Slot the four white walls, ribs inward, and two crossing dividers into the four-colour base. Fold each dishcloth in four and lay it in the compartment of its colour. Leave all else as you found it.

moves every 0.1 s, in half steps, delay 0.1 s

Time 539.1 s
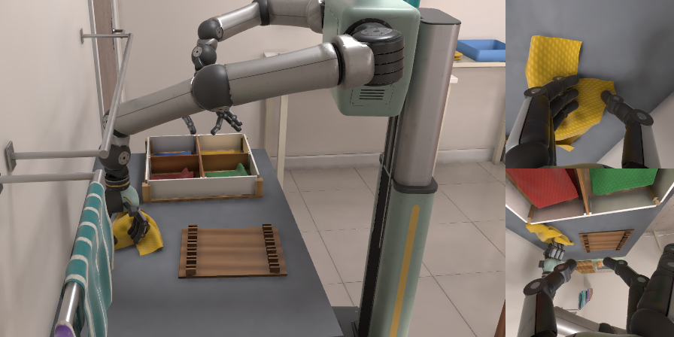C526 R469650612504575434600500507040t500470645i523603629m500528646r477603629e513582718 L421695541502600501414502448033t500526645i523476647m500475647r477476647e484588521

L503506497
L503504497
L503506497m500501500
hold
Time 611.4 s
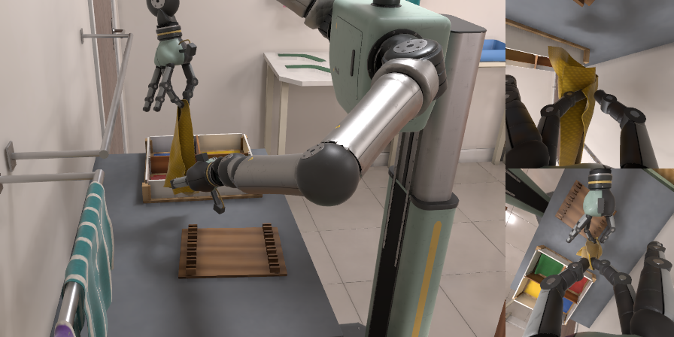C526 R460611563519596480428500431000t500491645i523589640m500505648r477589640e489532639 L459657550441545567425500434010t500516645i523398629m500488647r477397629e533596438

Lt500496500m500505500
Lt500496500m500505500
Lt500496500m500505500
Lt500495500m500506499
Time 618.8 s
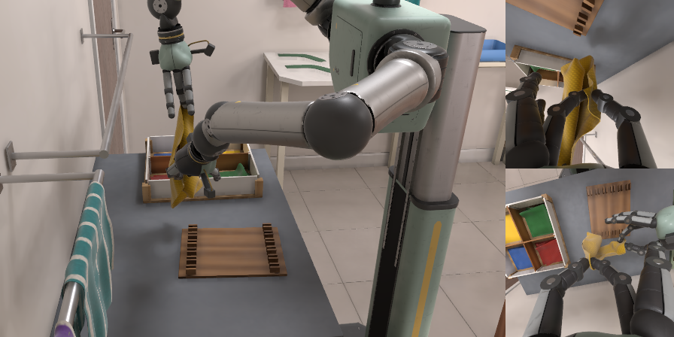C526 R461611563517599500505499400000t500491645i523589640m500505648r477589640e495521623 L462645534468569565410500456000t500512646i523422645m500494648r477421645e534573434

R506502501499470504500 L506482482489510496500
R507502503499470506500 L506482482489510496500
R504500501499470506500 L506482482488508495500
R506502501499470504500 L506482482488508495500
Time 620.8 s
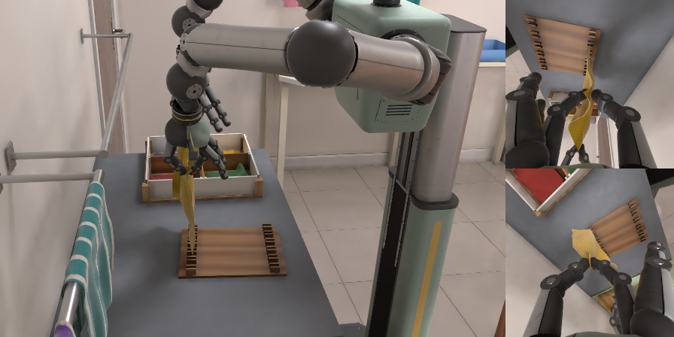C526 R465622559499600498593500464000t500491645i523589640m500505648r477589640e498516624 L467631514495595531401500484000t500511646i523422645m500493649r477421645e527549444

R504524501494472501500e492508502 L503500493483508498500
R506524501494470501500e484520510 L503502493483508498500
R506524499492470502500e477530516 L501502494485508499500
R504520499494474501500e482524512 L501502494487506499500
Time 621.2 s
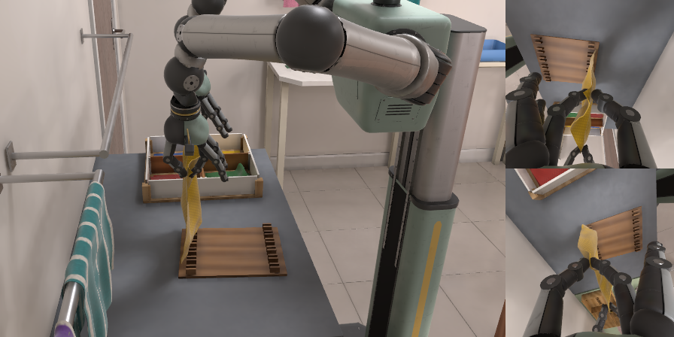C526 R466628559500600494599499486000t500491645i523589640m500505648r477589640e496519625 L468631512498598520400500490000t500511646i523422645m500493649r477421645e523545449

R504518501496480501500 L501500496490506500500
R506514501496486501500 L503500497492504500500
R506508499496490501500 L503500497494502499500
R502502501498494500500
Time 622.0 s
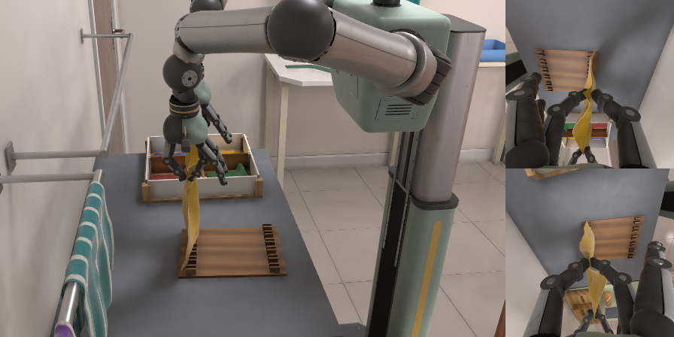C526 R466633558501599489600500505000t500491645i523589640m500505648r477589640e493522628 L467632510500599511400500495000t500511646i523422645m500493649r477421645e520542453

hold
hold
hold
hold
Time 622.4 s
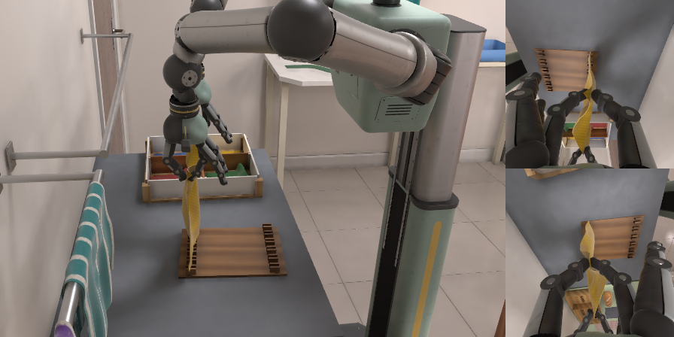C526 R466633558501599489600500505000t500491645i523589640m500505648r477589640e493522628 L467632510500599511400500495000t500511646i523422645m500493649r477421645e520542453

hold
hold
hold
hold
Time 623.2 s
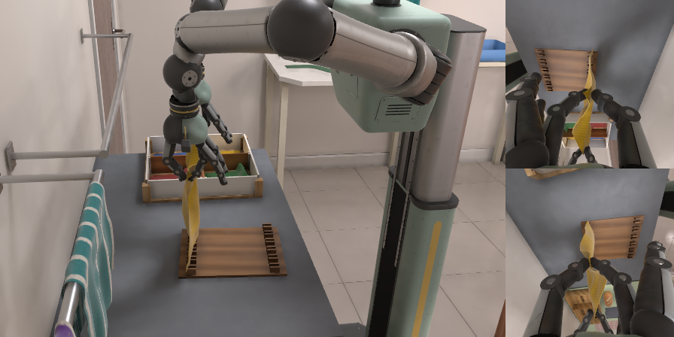C526 R466633558501599489600500505000t500491645i523589640m500505648r477589640e493522628 L467632510500599511400500495000t500511646i523422645m500494649r477421645e520542453

hold
hold
hold
hold
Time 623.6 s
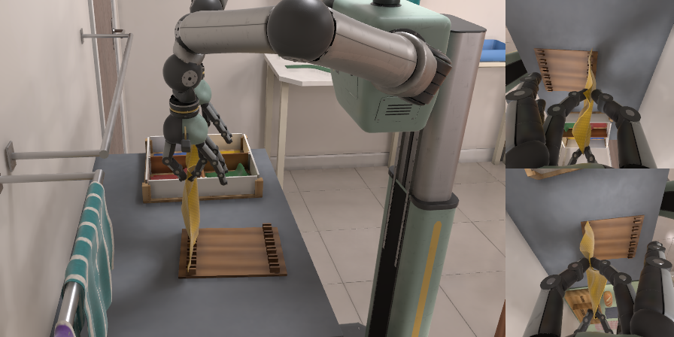C526 R466633558501599489600500505000t500491645i523589640m500505648r477589640e493522628 L467632510500599511400500495000t500511646i523422645m500494649r477421645e520542453

hold
hold
hold
hold
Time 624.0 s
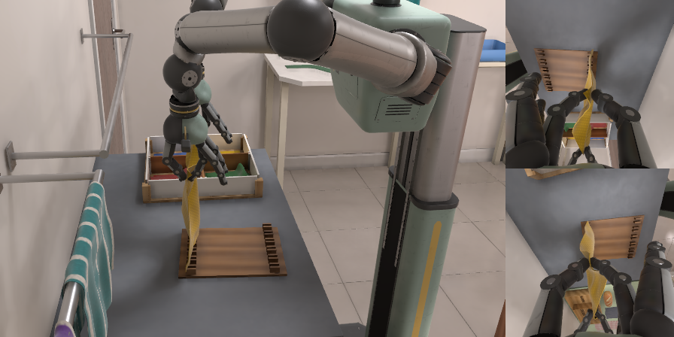C526 R466633558501599489600500505000t500491645i523589640m500505648r477589640e493522628 L467632510500599511400500495000t500511646i523422645m500494649r477421645e520542453

hold
hold
hold
hold
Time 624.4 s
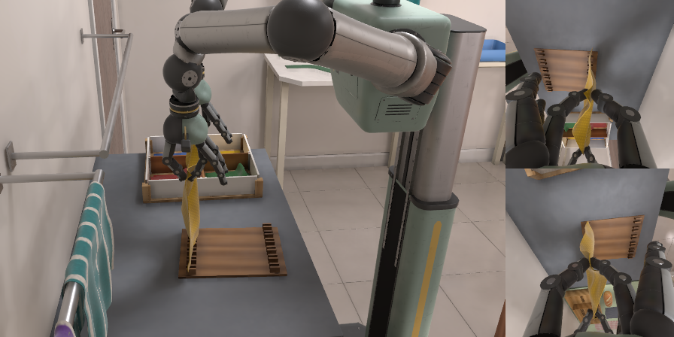C526 R466633558501599489600500505000t500491645i523589640m500505648r477589640e493522628 L467632510500599511400500495000t500511646i523422645m500494649r477421645e520542453

hold
hold
hold
hold
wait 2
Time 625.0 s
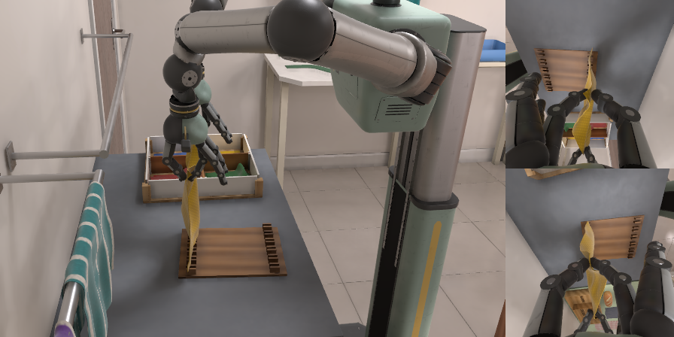C526 R466633558501599489600500505000t500491645i523589640m500505648r477589640e493522628 L467632510500599511400500495000t500511646i523422645m500494649r477421645e520542453

hold
hold
hold
hold
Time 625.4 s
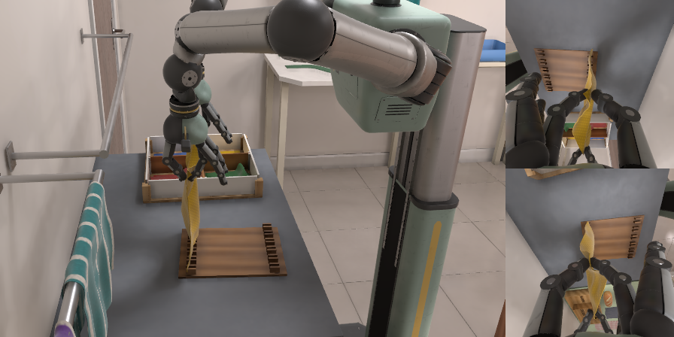C526 R466633558501599489600500505000t500491645i523589640m500505648r477589640e493522628 L467632510500599511400500495000t500511646i523422645m500494649r477421645e520542453

hold
hold
hold
hold
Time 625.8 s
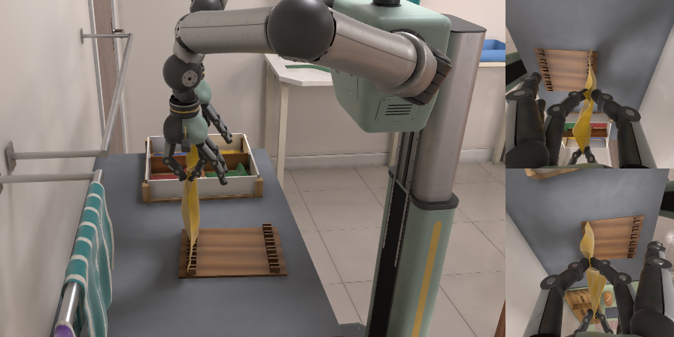C526 R466633558501599489600500505000t500491645i523589640m500505648r477589640e493522628 L467632510500599511400500495000t500511646i523422645m500494649r477421645e520542453

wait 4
R504502501 L504502501
R505508503502500501500 L507508503499500502500
R507514504 L509514504e497500505
R510516506503500503500 L509516504499500502500e495502505
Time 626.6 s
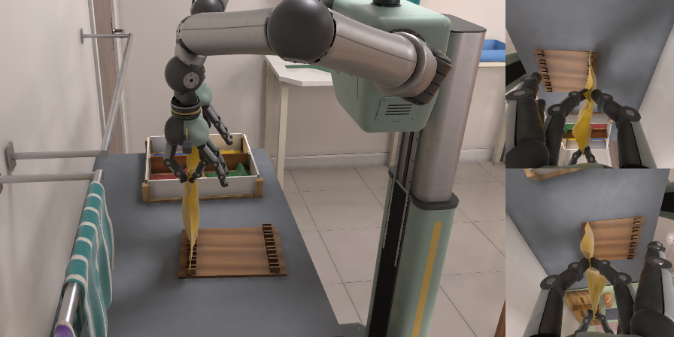C526 R467634558500599490600500505000t500491645i523589640m500505648r477589640e493523627 L468633510499599510400500495000t500511646i523422645m500494649r477421645e520543453

R512520507e489518498 L511520504497500503500
R514524507503500503500e482528504 L515524505497500503500
R516526506503500505500 L520526506497500505500
R520524506 L519522504497500505500
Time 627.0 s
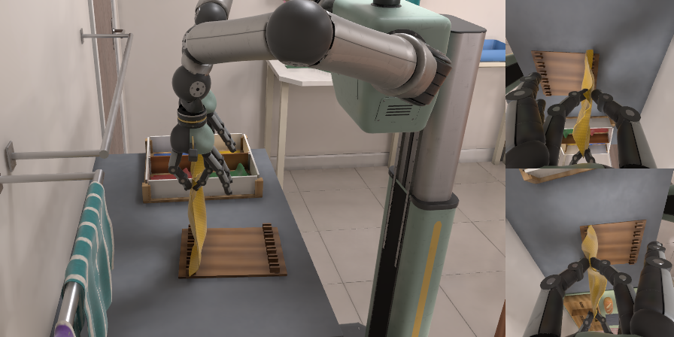C526 R469639560498600492600502505000t500491645i523589640m500505648r477589640e491526627 L470638511498600508400498495000t500511646i523422645m500494649r477421645e520544453

R526522504501500504500 L525520502497500505500
R526520504501500506500 L527518502499500504500
R528518504501500506500 L529518501499500504500
R527516502501500504500 L529516501499500504500
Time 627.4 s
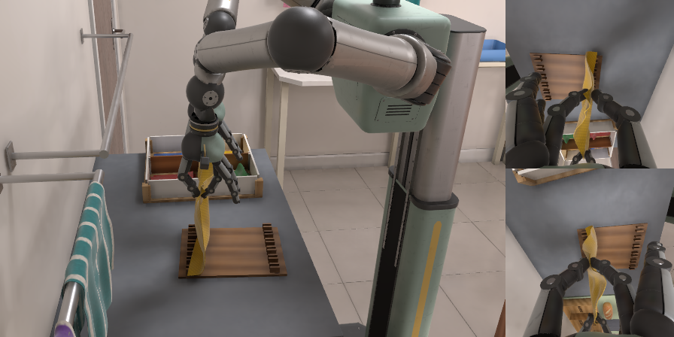C526 R473644560495600493600506505000t500491645i523589640m500505648r477589640e490528626 L474643511494600506400494495000t500511646i523422645m500494649r477421645e520546451

R527516502501500504500 L527514502499500504500
R530516503 L527514502
R530514503500500502500 L530514503499500502500
R530512503500500502500 L532512503
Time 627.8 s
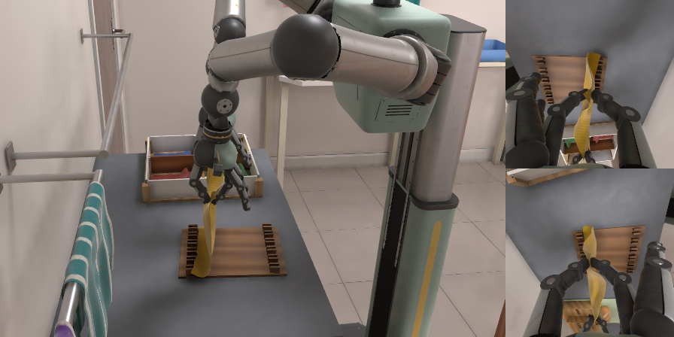C526 R480648561492599494599509505000t500491645i523589640m500505648r477589640e489529625 L481647511491599505401491495000t500511646i523422645m500494649r477421645e522548449

R532512503 L532512503
R532512503 L532512503
R530512503502500500500 L530510503498500500500e500500498
R530512503 L529510501e499498502
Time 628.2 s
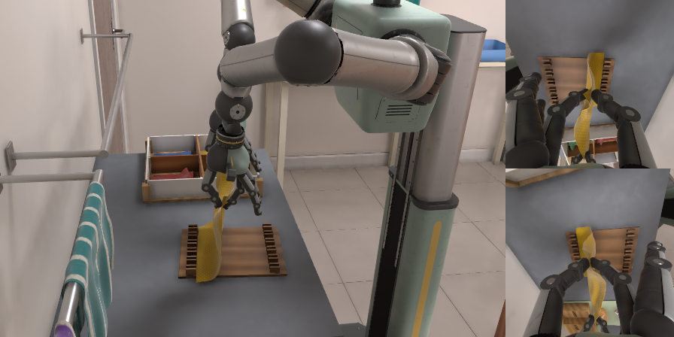C526 R485651561491599494599509505000t500491645i523589640m500505648r477589640e488531623 L487650512490599505401491495000t500511646i523422645m500494649r477421645e522550447

R532510503 L532510503500500498500
R532510503 L532510503
R530510503e499504486 L530508503
R532510503501500498500e499504486 L532508503498500499500
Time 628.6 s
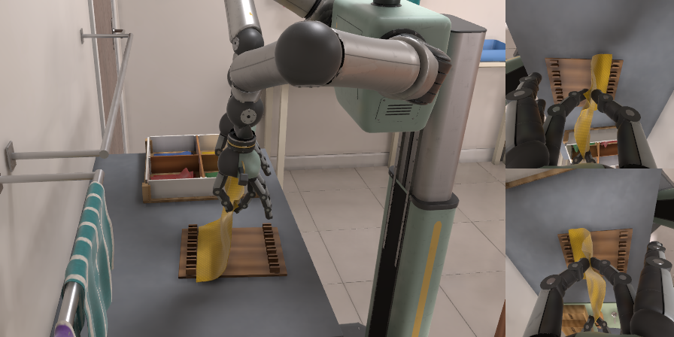C526 R492654562491599495599509506000t500491645i523589640m500505648r477589640e487532620 L493653512491599504401491495000t500511646i523422645m500494649r477421645e523550447

R532510503e497506488 L532510503
R532510503e497508486 L532510503500500498500
R530510503500500498500e497508488 L532510503
R530512503 L532510503500500498500
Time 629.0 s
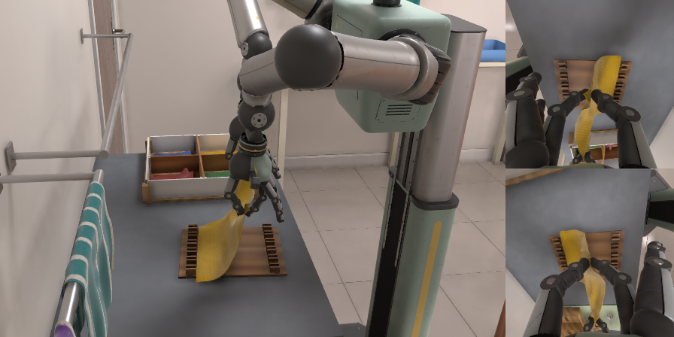C526 R498656562492600496600508505000t500491645i523589640m500505648r477589640e487533617 L500655512492600504400492495000t500511646i523422645m500494649r477421645e523552446

R530514503501500498500 L529512501
R527514502501500498500 L525514502499500496500
R519520502501500496500 L519520504499500494500
R511526502500500492500 L511526504501500494500
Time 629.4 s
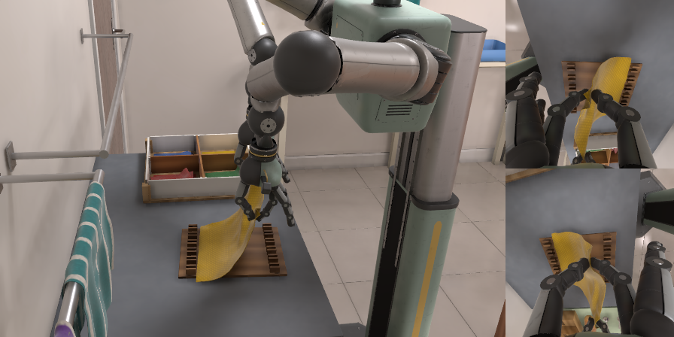C526 R504659562494600496600506506000t500491645i523589640m500505648r477589640e486535614 L506659512494600503400494495000t500511646i523422645m500493649r477421645e522554446

R505528503500500492500 L505528503500500492500
R503528503500500492500 L504528501500500492500
R502526501498500492500 L504524501501500494500
R502522501499500494500 L504520501501500494500
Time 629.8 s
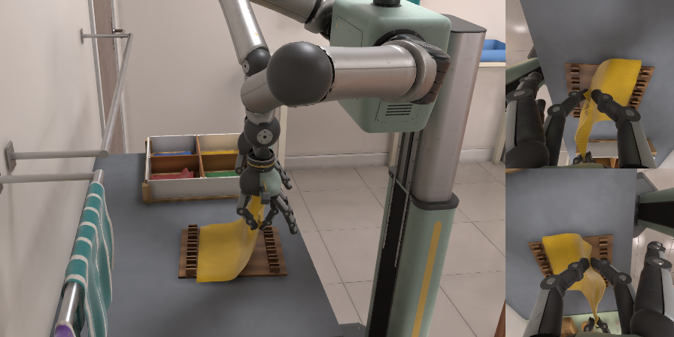C526 R505665562500600497600500505000t500491645i523589640m500505648r477589640e484541613 L507665512500600503400500495000t500511646i523422645m500493649r477421645e520558447

R504514501499500496500 L502514501
R502508501500500498500 L502510501500500498500
R502504501 L502504501500500498500
L502500501
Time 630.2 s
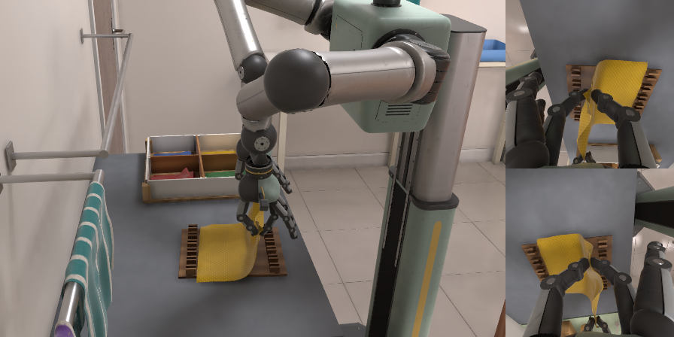C526 R505669562503600496600497505000t500491645i523589640m500505648r477589640e482545614 L507668512503600504400503495000t500511646i523422645m500493649r477421645e519561448

hold
hold
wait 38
R499502502501500498500 L499502502500500498500
R494504501501500496500 L494504501499500496500
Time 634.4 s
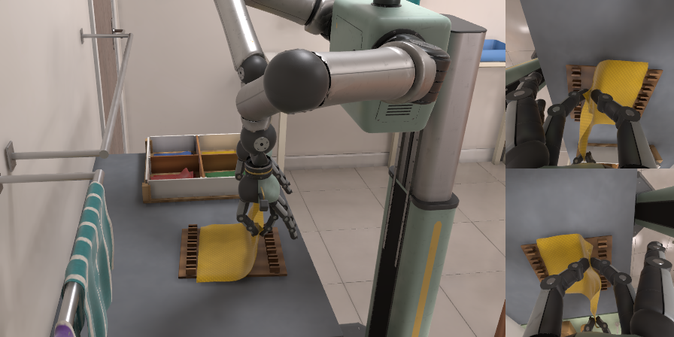C526 R506669562504600497600497505000t500491645i523589640m500505648r477589640e482545614 L507669512504600504400504495000t500511646i523422645m500493649r477421645e519561448

R490508500501500494500 L490506500501500494500
R487510499500500492500 L487508499500500492500
R485512499499500488500 L485512497500500490500
R481514498499500488500 L483514498501500487500e487506515
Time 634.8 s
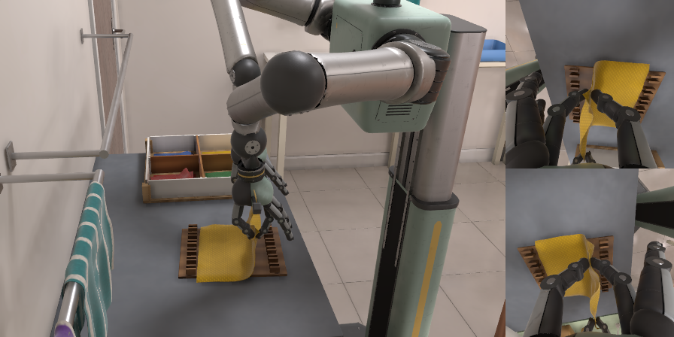C526 R503671562509600497599491505000t500491645i523589640m500505648r477589640e481547615 L504671512509600504401509495000t500511646i523422645m500493649r477421645e518562449

R481514498499500488500 L481516498501500487500e484506520
R481514498499500488500e493524512 L481516496499500488500
R479514499499500488500e492534510 L481514496499500488500
R479514499501500487500e492536508 L479514499499500488500
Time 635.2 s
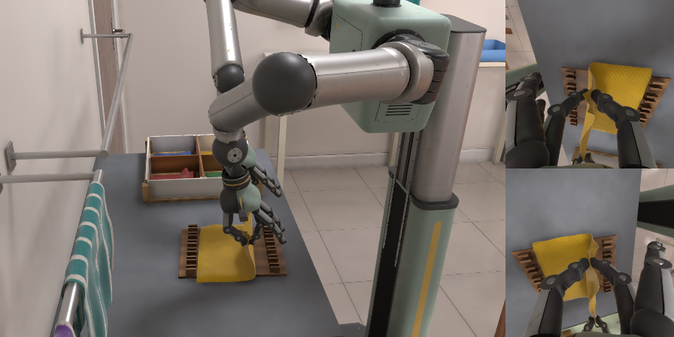C526 R499675561519598497598481505000t500491645i523589640m500505648r477589640e480551618 L500674511519598504402519495000t500511646i523422645m500493649r477421645e515564452

R479514499502500489500e493534504 L479514499502500489500
R479514499500500490500e495532503 L479514497502500489500
R479512497500500490500e495532503 L479512497500500490500
R479512499500500490500e497532497 L479512499500500490500
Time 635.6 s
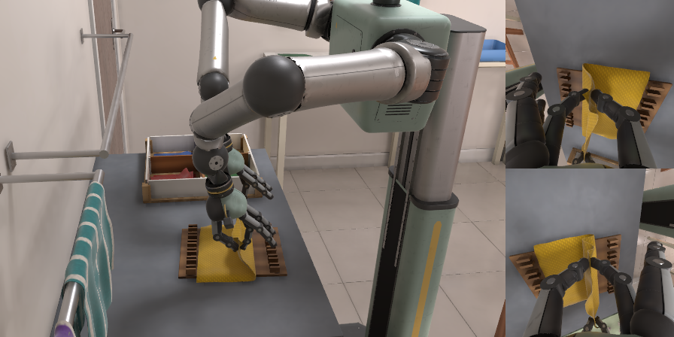C526 R494678560528596498596472505000t500491645i523589640m500505648r477589640e478558620 L495678510528596505404528495000t500511646i523422645m500493649r477421645e511566456

R479512499500500490500e497526495 L479514497500500490500
R481512498500500490500e499520486 L479512497500500490500
R479514499502500489500 L477512497500500490500
R480514501502500491500 L479514499500500492500
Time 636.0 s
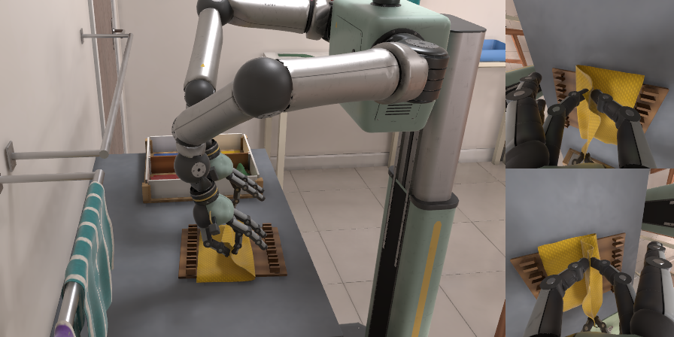C526 R489681560536593498593464505000t500491645i523589640m500505648r477589640e478564619 L490681509536593505407536495000t500511646i523422645m500493649r477421645e507568462

R479512499500500492500 L479514499500500492500
R479514499500500492500e498528484 L479512499500500492500
R480516501500500492500e499536486 L481514498500500492500
R479514499500500492500e504534481 L481514498500500492500
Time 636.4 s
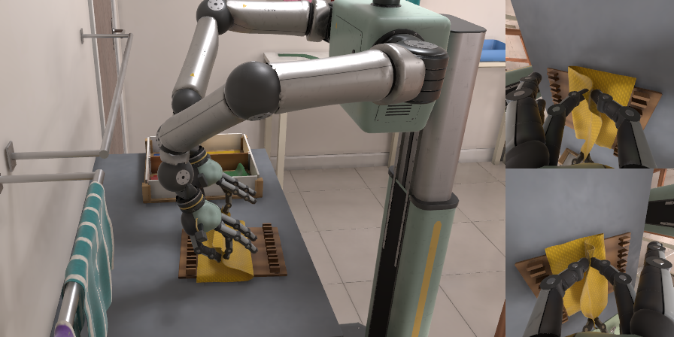C526 R484685559543590499590458505000t500491645i523589640m500505648r477589640e478568615 L485684509542590506410543496000t500511646i523422645m500493649r477421645e504572469

R481514498500500492500e503532477 L481514496498500492500
R482516500500500492500e504532474 L481514498498500492500
R482516500501500494500e503530470 L483516498500500492500
R484516500501500494500e507530470 L481516498501500494500
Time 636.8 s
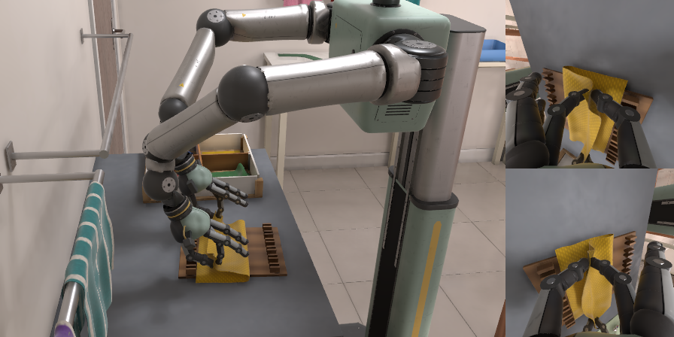C526 R480688559549587499587451505000t500491645i523589640m500505648r477589640e478575611 L481687508548587506413549495000t500511646i523422645m500493649r477421645e500576478

R485514499501500494500 L485514497499500496500
R490512500501500496500 L487510499499500496500
R492506500500500498500 L494506499
R496504501500500498500 L496504501500500498500
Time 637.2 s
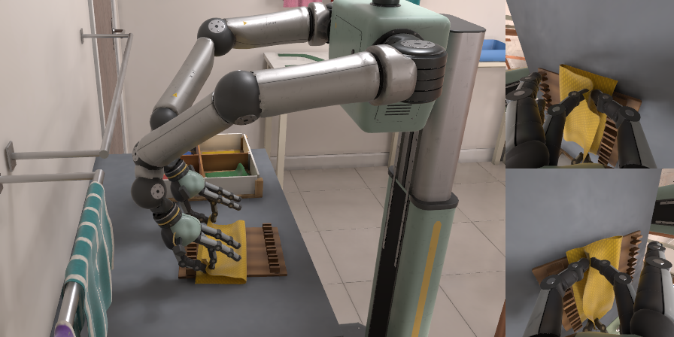C526 R476691559552585500585448504000t500491645i523589640m500505648r477589640e479580606 L477691507552585506415552496000t500510646i523422645m500493649r477421645e498581486

hold
hold
hold
R502498500
hold
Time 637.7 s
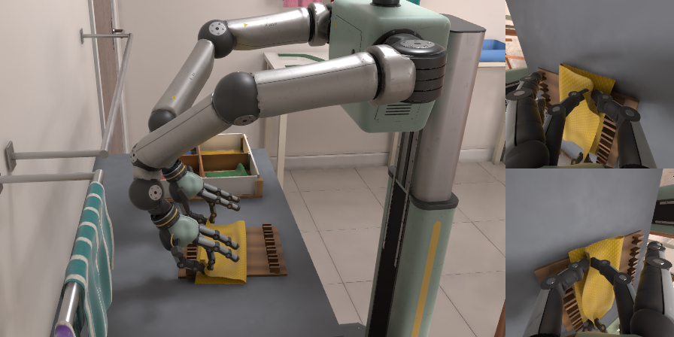C526 R476692559553585499585447504000t500491645i523589640m500505648r477589640e480581604 L476691507553585506415553495000t500510646i523422645m500493649r477421645e497582489

L506500499
hold
hold
hold
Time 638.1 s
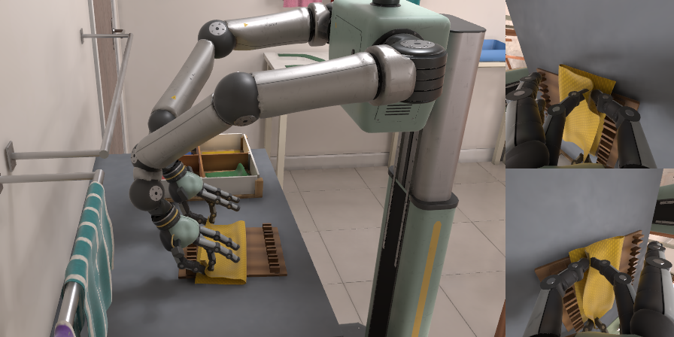C526 R475692558553585499585447504000t500491645i523589640m500505648r477589640e480581604 L477691507552585506415553495000t500510646i523422645m500493649r477421645e498582488

hold
Rt500509496i500501499m500484492r500501499 L502496501t500490496i500499499m500517492r500499499
R500496502t500501498i500506496m500496496r500506496 Lt500498498i500490494m500506495r500490494
Rt500491499i500510492m500510498r500507495 L500496500t500508499i500486492m500492497r500483489
R500496502t500487500i500511491m500515499r500508494 L500494500t500512499i500481489m500486498r500482489
Rt500485500m500516499r500506495 Lt500513500i500484489m500484499r500487491
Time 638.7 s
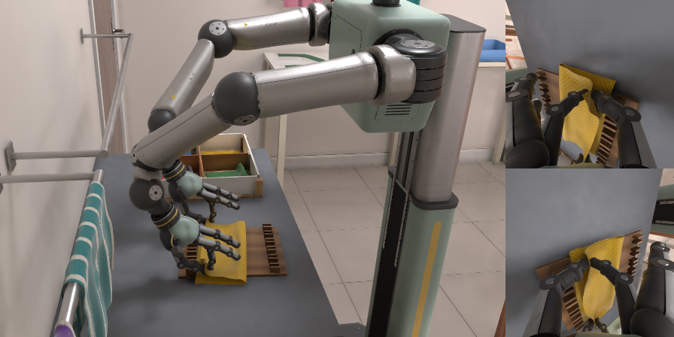C526 R475692558553585499585447504000t500490645i523593637m500507647r477593637e480581604 L476691507552585506415553495001t500511645i523415641m500493647r477413640e497582489

R500496502t500491500i500506495m500510500r500506495 L502496501t500512500i500489492m500490500r500491493
R500496502t500496500m500504500r500506495 Lt500509500i500494495m500496500
R500496500 L500496500t500507501
R500496500 L500496500
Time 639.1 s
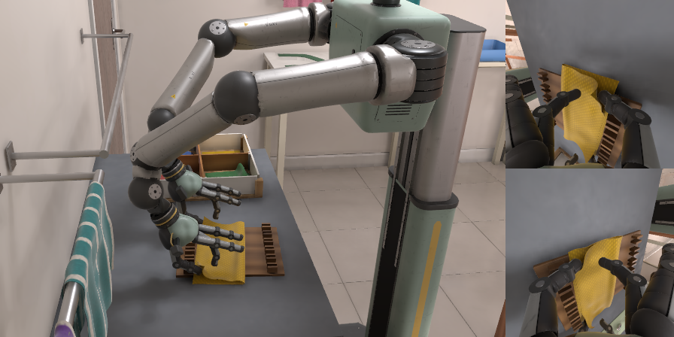C526 R475691559553585499585447504025t500478645i523601630m500521646r477599632e480581604 L476690507552585506415553495026t500522644i523399630m500479646r477399631e497582489

R500496502t500499500 L500496502
R502496501 L502496501t500501500
R500494502m500499500 L500494502t500499500
R499494502 L498494500t500498500
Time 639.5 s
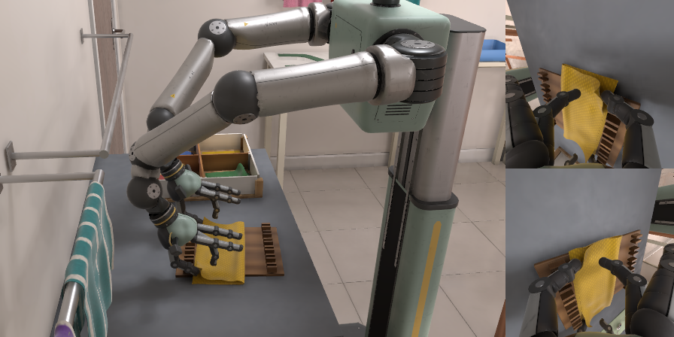C526 R474691558553585499585447504027t500477645i523603629m500522646r477602630e480580604 L475690507552585506415553495031t500527645i523398630m500479646r477398629e497582489

R494494501 L494494501500500502500t500497500
R490492500499500504500 L490492500501500504500t500497500
R486490501499500506500 L486488501499500504500t500497500
R484484502500500508500 L486482501500500508500
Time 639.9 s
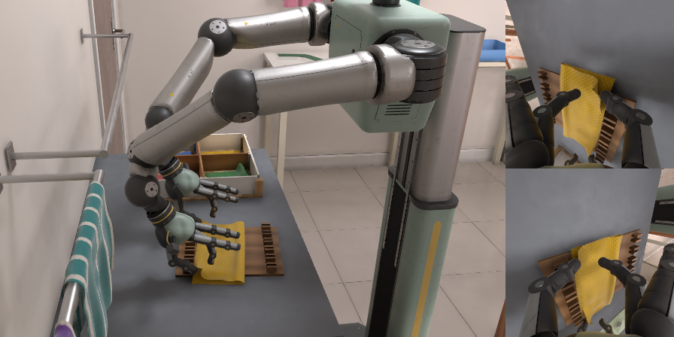C526 R473689558552585499585448505026t500477645i523603629m500521646r477602630e480579604 L473689507551586506414552496029t500525645i523398630m500479646r477398629e497581490

R484478500499500513500 L488478501501500512500
R494474499500500516500 L496474499500500516500
R504470499501500520500 L506470501499500521500
R510468500499500523500e492474543 L513468501499500523500
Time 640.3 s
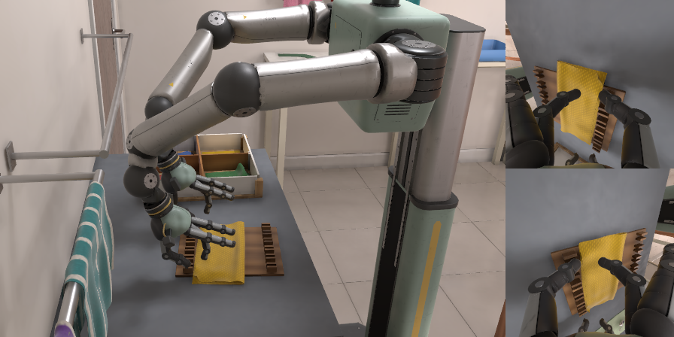C526 R469686558544590499590456505026t500477645i523603629m500521646r477602630e479574607 L470685507544590506410544496027t500523645i523398630m500479646r477398629e498576484

R512468499497500523500 L515468503499500523500
R515472501497500521500 L517472504501500522500
R518474500497502521500 L520474506501500522500
R524476498497502521500 L526476504503498520500
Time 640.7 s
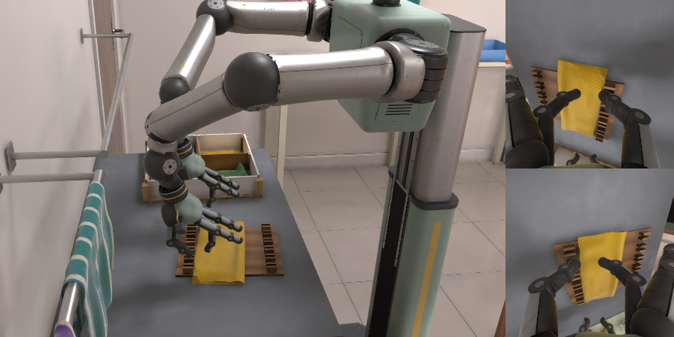C526 R471679558528596498596472506026t500477645i523603629m500521646r477602630e477568617 L472679507527596505404528495027t500523645i523398630m500479646r477398629e504568468

R528478497496500519500 L528478504503498520500
R531480499496500519500 L530480503503500520500
R531482499494500520500 L528480506505500519500
R525484500495500515500 L526484506504500516500
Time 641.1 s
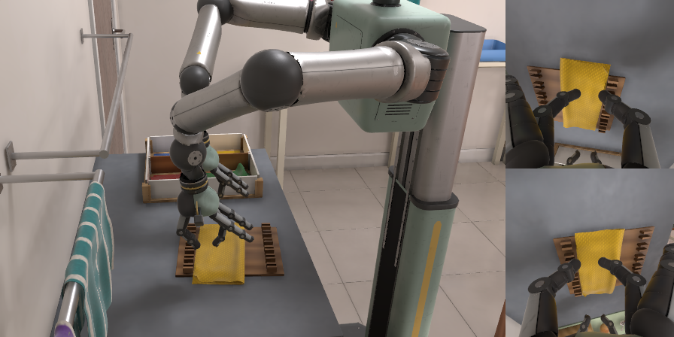C526 R476675557513599495599488505026t500477645i523603629m500521646r477602630e478563624 L477674508512599506401512495027t500523645i523398630m500479646r477398629e511564457

R521488501497500513500 L522488505503500514500
R517490502498500509500 L517490502502500510500
R513492501497500507500 L513492503501500506500
hold
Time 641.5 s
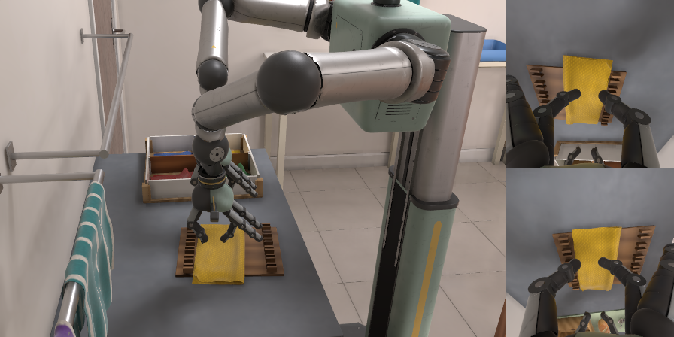C526 R480672557503600492600498506026t500477645i523603629m500521646r477602630e478561626 L481672509502600509400502495027t500523645i523398630m500479646r477398629e517562450

hold
hold
hold
hold
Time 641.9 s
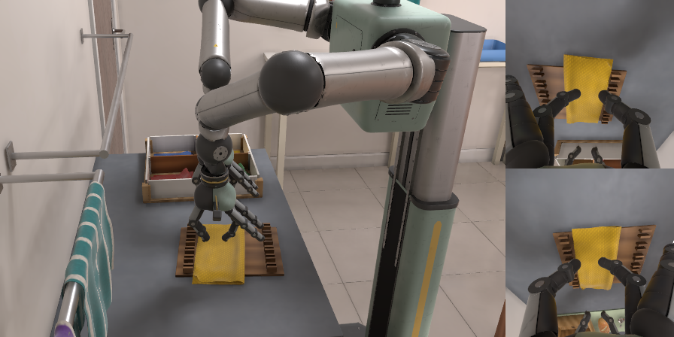C526 R481672557501600491600500506026t500477645i523603629m500521646r477602630e478561627 L482671509500600509400500495027t500523645i523398630m500479646r477398629e517562449

hold
L500498502
hold
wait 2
R502500500500498500500t500496500m500504500 L505500503500496502500t500504500m500496501
